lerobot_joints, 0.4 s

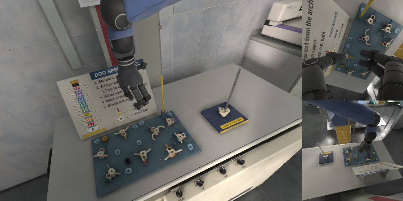R joints 120 11 -116 99 -66 26 -19, 735 70 189, -1 0 -100, -96 -27 1, 33, tips 0 -29 158, 15 27 160, -15 27 160. Torso joints 654. Base. Camera 264 183 616, 69 -27 -67, -44 -89 -9
{"j1.pos": 119.6, "j2.pos": 11.0, "j3.pos": -115.7, "j4.pos": 99.3, "j5.pos": -66.3, "j6.pos": 25.7, "j7.pos": -18.6, "grip.pos": 22, "thumb_x.pos": 0.0, "thumb_y.pos": -28.8, "thumb_z.pos": 158.4, "index_x.pos": 15.2, "index_y.pos": 27.3, "index_z.pos": 159.7, "middle_x.pos": -15.2, "middle_y.pos": 27.0, "middle_z.pos": 160.0, "t1.pos": 654.1, "forward.pos": 0.0, "left.pos": 0.0, "turn_left.pos": 0.0}

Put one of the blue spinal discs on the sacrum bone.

{"j1.pos": 113.2, "j2.pos": 8.1, "j3.pos": -117.0, "j4.pos": 96.3, "j5.pos": -64.5, "j6.pos": 20.1, "j7.pos": -19.1, "grip.pos": 22, "thumb_x.pos": 0.0, "thumb_y.pos": -28.8, "thumb_z.pos": 158.4, "index_x.pos": 15.2, "index_y.pos": 27.1, "index_z.pos": 159.8, "middle_x.pos": -15.2, "middle_y.pos": 27.3, "middle_z.pos": 160.1, "t1.pos": 654.0, "forward.pos": 0.0, "left.pos": 0.1, "turn_left.pos": 0.0}
